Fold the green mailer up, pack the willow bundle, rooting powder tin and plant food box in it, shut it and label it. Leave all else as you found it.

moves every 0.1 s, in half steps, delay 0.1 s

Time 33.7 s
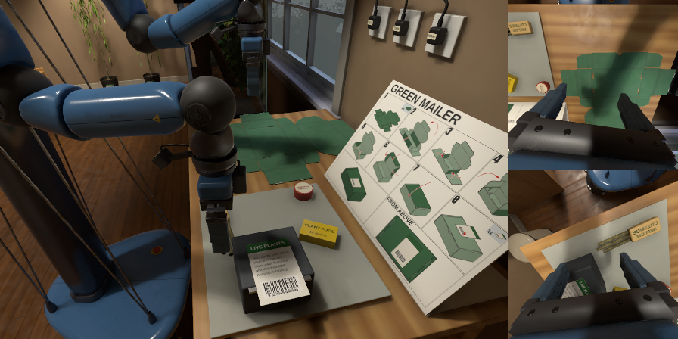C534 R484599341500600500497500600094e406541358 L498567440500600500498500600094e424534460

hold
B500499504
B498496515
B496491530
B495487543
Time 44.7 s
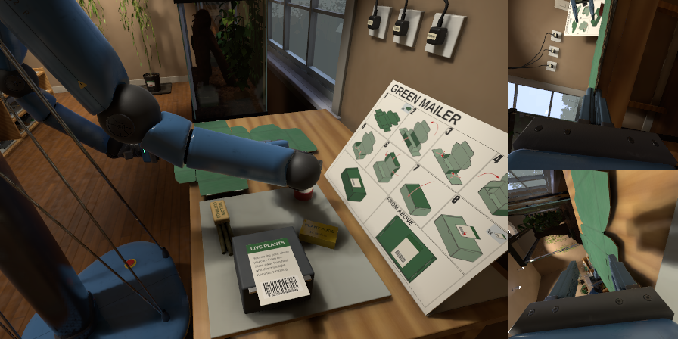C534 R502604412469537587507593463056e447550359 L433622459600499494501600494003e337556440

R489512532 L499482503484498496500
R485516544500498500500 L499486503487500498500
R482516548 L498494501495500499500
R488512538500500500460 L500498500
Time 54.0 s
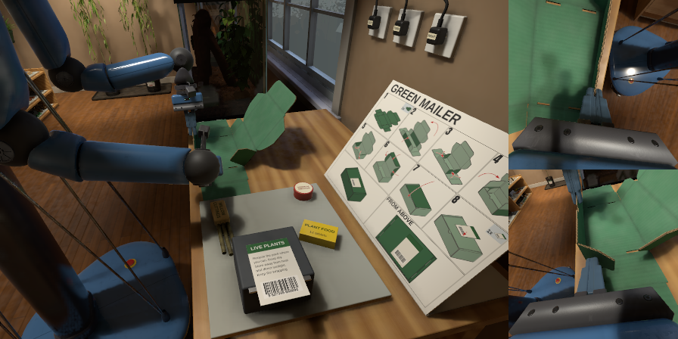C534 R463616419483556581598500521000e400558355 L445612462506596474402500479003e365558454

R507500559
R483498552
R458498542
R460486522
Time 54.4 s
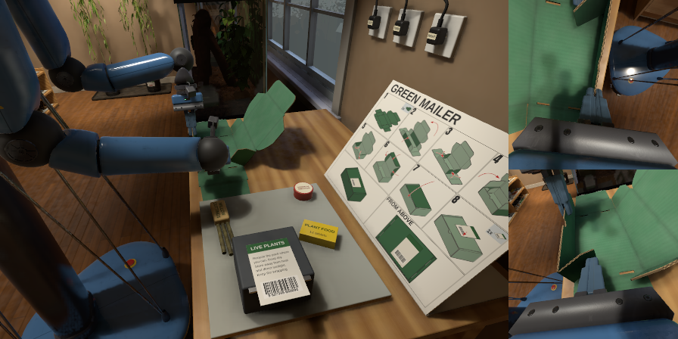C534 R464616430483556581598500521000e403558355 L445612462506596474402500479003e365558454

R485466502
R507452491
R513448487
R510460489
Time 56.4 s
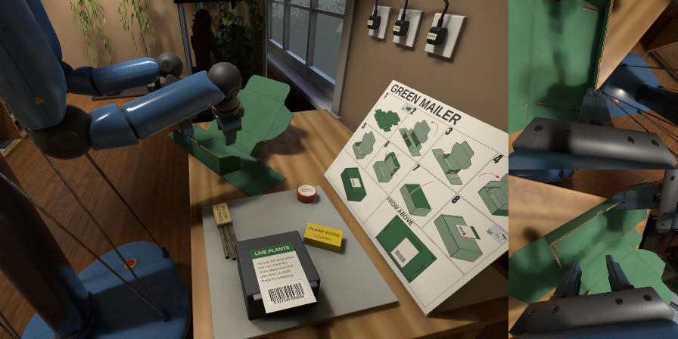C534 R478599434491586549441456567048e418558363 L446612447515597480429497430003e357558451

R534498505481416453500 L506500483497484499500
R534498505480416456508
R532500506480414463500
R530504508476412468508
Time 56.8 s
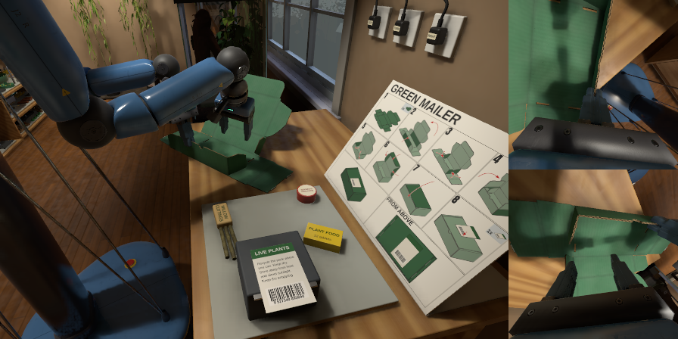C534 R486599435496595532402490517064e426556370 L446612444518597481436497423003e356558451

R530504508475412473500
R532504506472412480508 L500500500500500500500
R532506506469412488500
R529506506471418494500
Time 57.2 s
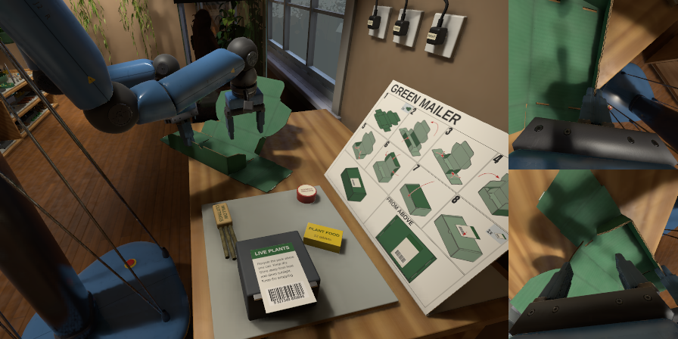C534 R492600437499599514409504459080e432553378 L446612444518597481436497423003e356558451

R518504503482448497500
R505500501
hold
hold
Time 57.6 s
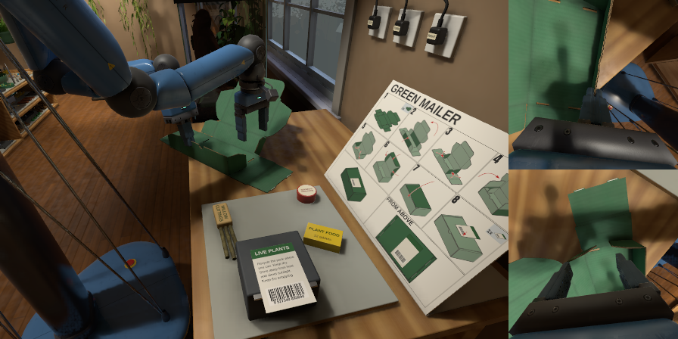C534 R496601438498600499432498427080e438549385 L446612444518597481436497423003e356558451

R500500500500500500500
hold
R501506502
R505518504500502500500
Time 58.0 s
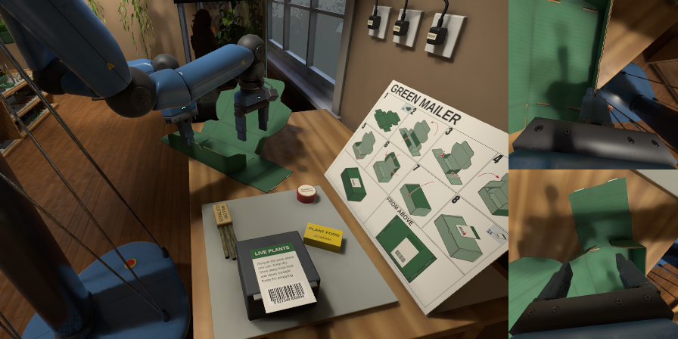C534 R496601438499600499432498427080e438549385 L446612444518597482436497423003e356558451

R508526505
R509528504
R503522498
R493512488
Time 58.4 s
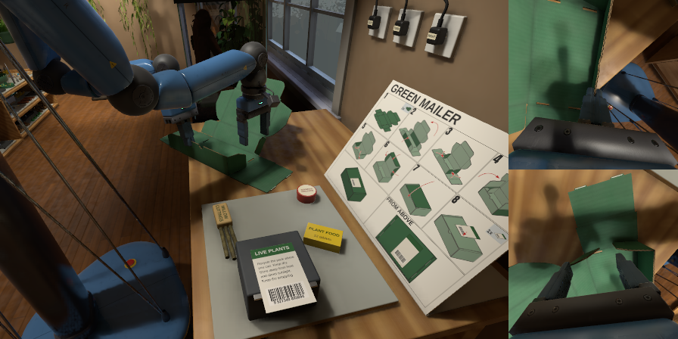C534 R498606439498600499431498427080e439548386 L446612444518597482436497423003e356558451

R484504481
R480502479
R480504479
R480506479
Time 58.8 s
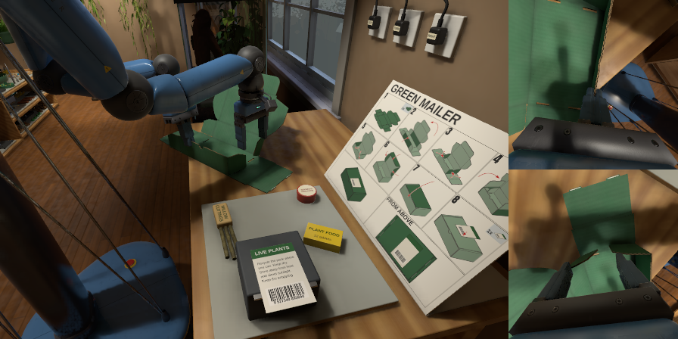C534 R495607435499600499431499427081e436550382 L446612444518597482436497423003e356558451

R479508480
R480512482
R481516484
R486522488
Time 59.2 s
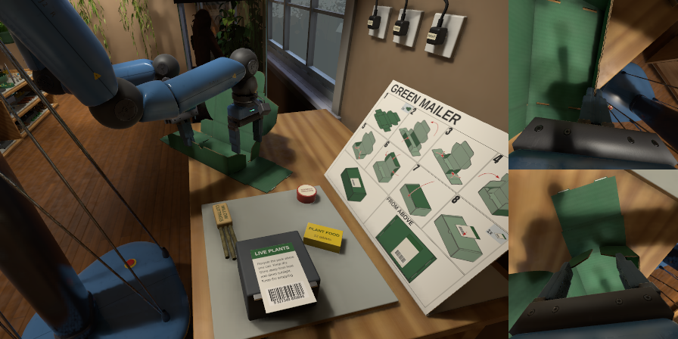C534 R491608432500600499431499427080e432553379 L446612444518597482436497423003e356558451

R491522493
R495520496 L500502500
hold
hold
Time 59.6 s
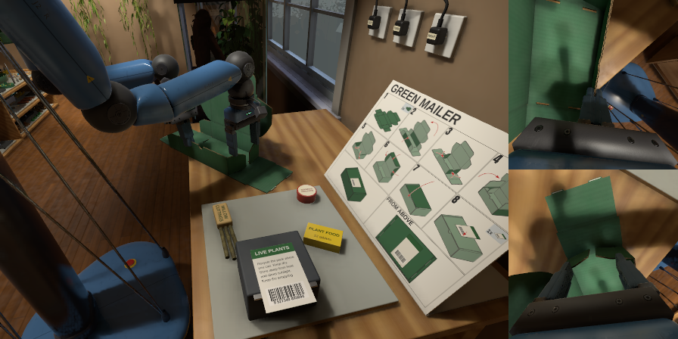C534 R490609430500600500431500427079e430554377 L446612444518597482436498423003e356558451

L501500502497500502511
hold
hold
hold
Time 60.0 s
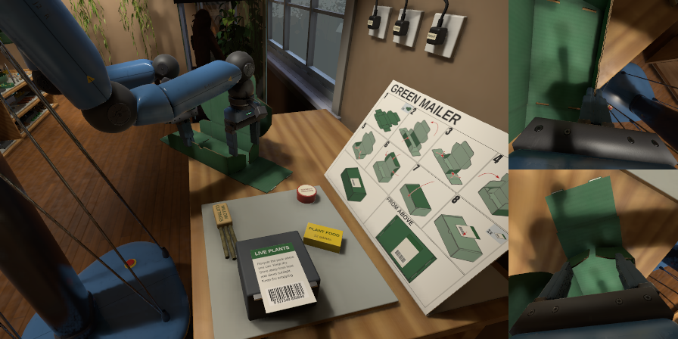C534 R490609430500600500431500427079e430554377 L446612444518597481436497423003e356558451

hold
hold
L494486506500500500500
L479460515
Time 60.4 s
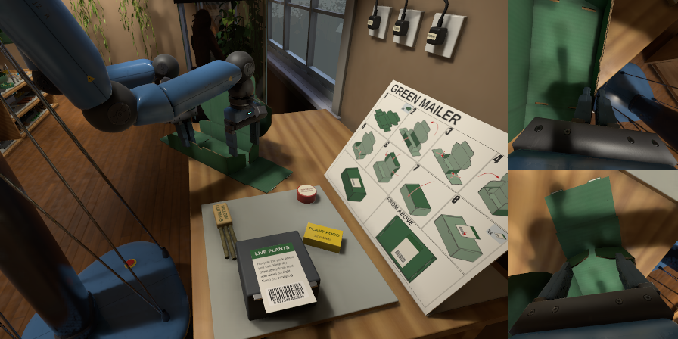C534 R490609430500600499431500427079e431554377 L446612444517597481436496423014e356558451

L455456522500500496495
L430480528499502494500
L420502530499502494486
L423514528500500496500
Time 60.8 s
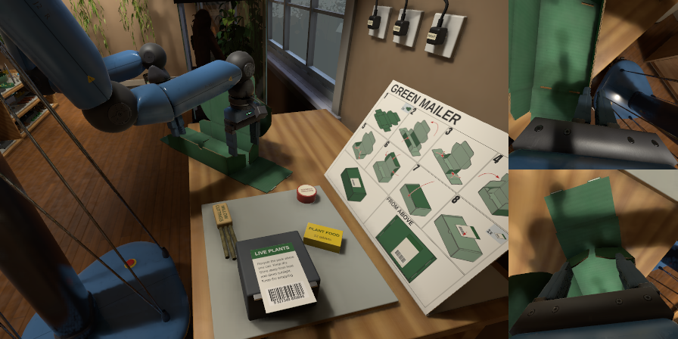C534 R490609430500600499431499427079e431554377 L436605448520596480435498424007e346558449

L443532522501500497500
L473556514
L501556521500500500500
L517530539
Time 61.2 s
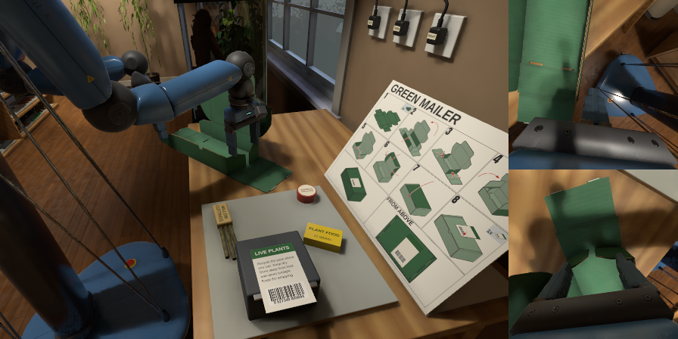C534 R490609430500600499431499427079e431554377 L423614453523595480435500424000e334556445

L530508550
L541500548
L548500537
L556500520
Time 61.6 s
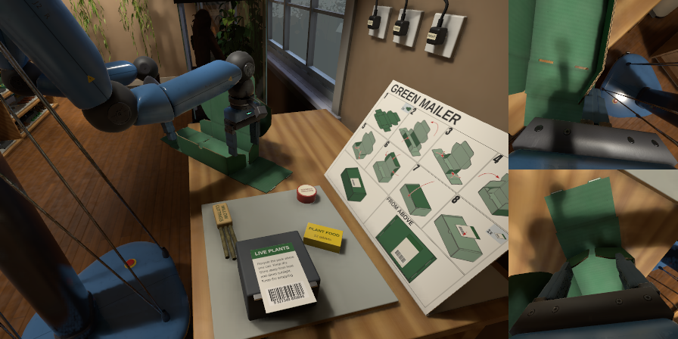C534 R490609430500600499431499428079e431554377 L429616462523595480435500424000e341557446

L562500502
L562500486
L552500471
L541500456
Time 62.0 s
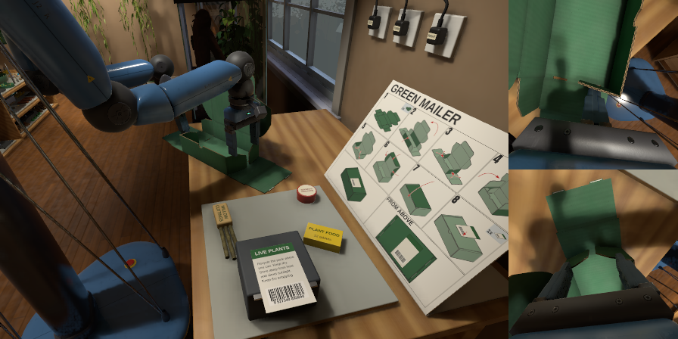C534 R489609430500600499431499428079e431554377 L443616461523595480435500424000e354558450

L524502446
L505502443
L499482463499502498500
L504450502
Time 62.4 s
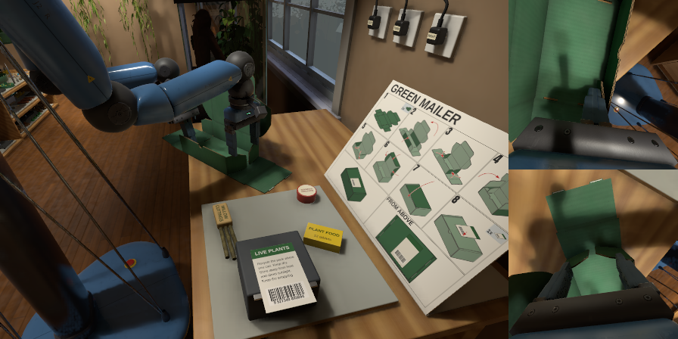C534 R489609430500600499431499428080e431554377 L446616451523595481435500424000e354558451

L505444535507510491500
L497464553517524478500
L489488560524536469500
R497518499498500501500 L487500564529540466500
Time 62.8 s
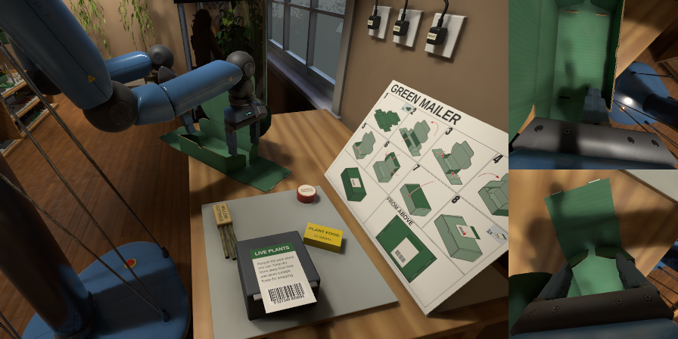C534 R489609430499600499431499427079e431554377 L446606458532593485427514433000e348558449

L486502567531542463500
L486504567531544463500
L487504564531544463500
L487504564531542463500
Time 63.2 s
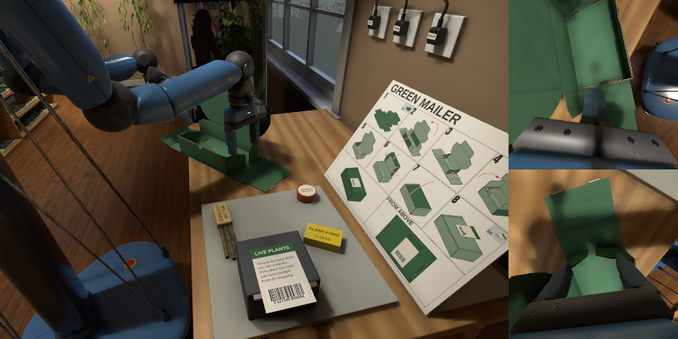C534 R489609430500600499431499427080e431554377 L443606470551585490419544462000e340557444

L488506561529542464500
L491508559526542466500
L499512557520544467500
L510522552511550468500
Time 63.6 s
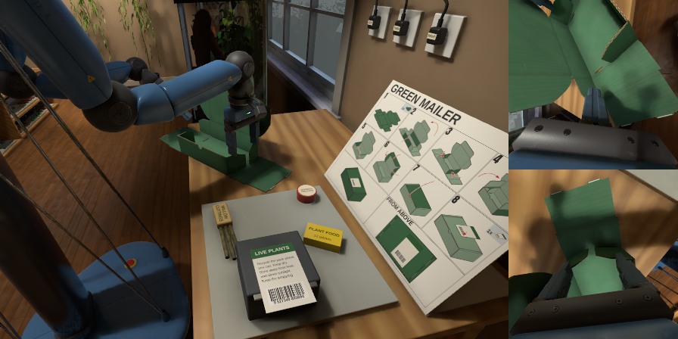C534 R489609430500600499431499427080e431554377 L440607484570570487429571499000e341557438

L522528548501554471500
L526528540494554475500
L530526534493550481500
L539520511493538485500
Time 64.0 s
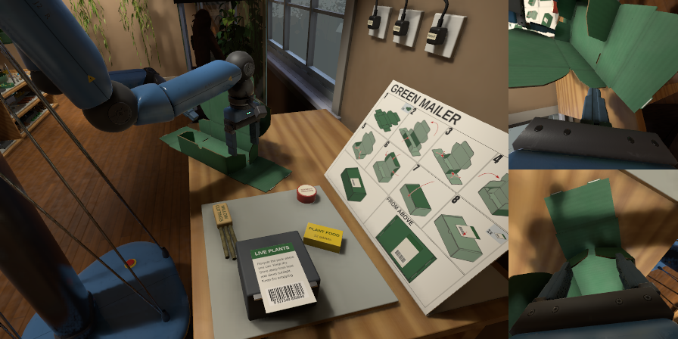C534 R489609430500600499431499427080e431554377 L444613495573551455455586525000e361558461

L557514482497524490500
L541510459498512497500
L503504451
L482502448501492502500
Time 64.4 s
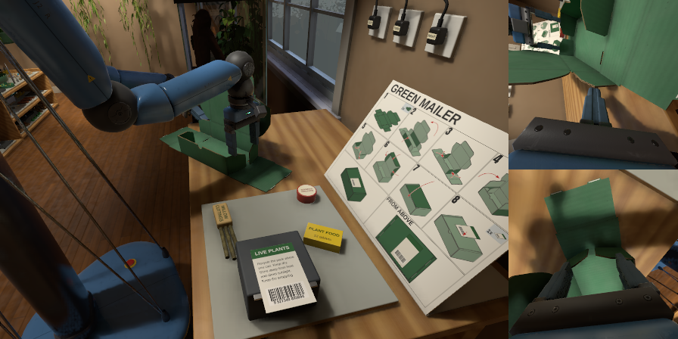C534 R489609430500600499431499427079e431554377 L452615492568545442466589529000e368556468

L483502445500482500500
L494504443500474500500
L505504443500470500500
L515502447500466500500
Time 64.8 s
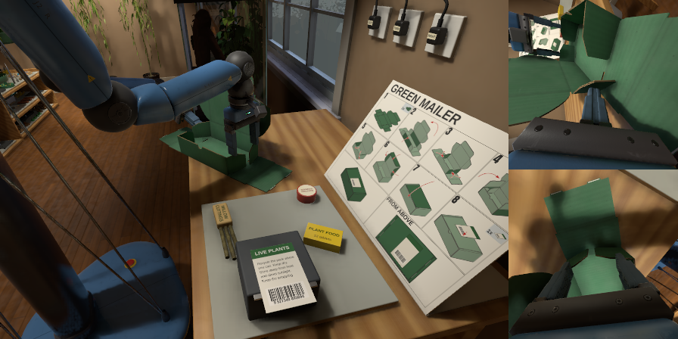C534 R489609430500600499431499427079e431554377 L449615478576546453461589524000e353558449

L521500450498462501500
L533500457498462501500
L546502468500462500500
L552500482499472498500
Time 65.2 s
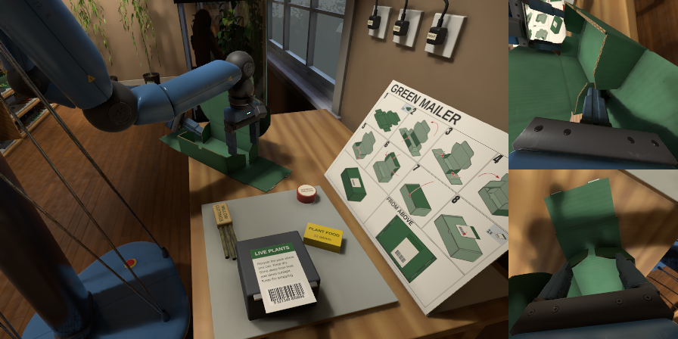C534 R489609430500600499431499427079e431553377 L455615468585546476456589513000e342557443

L553498499499488498500
L527488507
L481472504
L447468513502508503500
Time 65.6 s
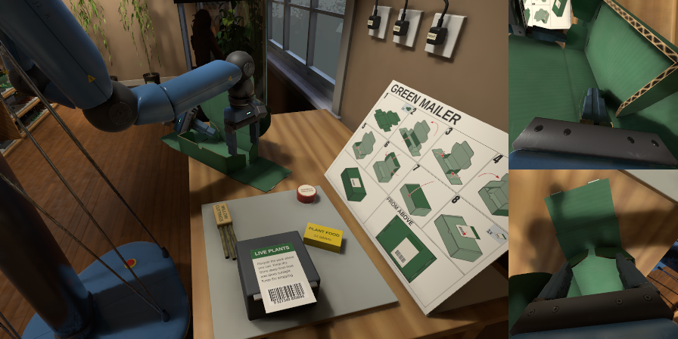C534 R489609430500600499431499427079e431554377 L461613467587546483455589508000e341557444

L438474528503518510500
L438482544504524514500
L439490553505530516500
L436492557506532517500
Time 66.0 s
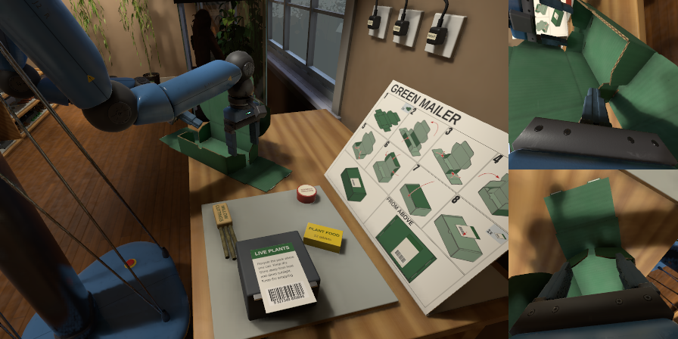C534 R489609430500600499431499427080e431553377 L447607474581552473451585517000e343557440

L436492557506532517500
L454494544506524513500
L480498521502512508500
hold
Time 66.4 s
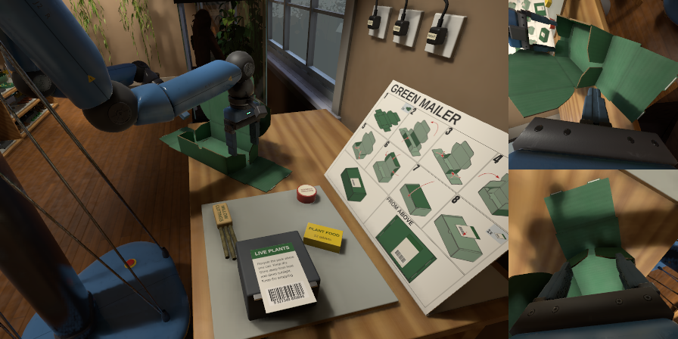C534 R489609430500600499431499427080e431554377 L436606484569561461447580530000e349558443

hold
hold
hold
L504502502
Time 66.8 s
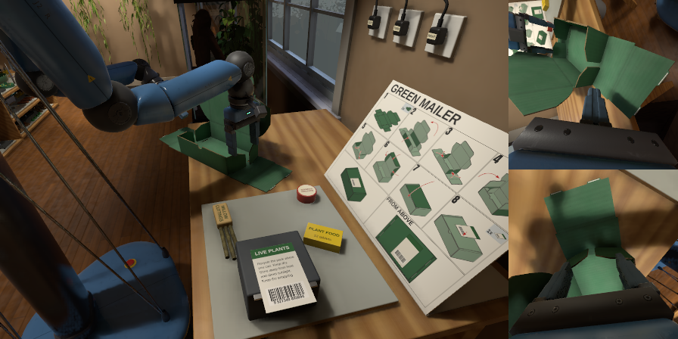C534 R489609430500600499431499427080e431554377 L435606484568562460447579531000e349558444

L507504503
hold
hold
L497504502500502500500
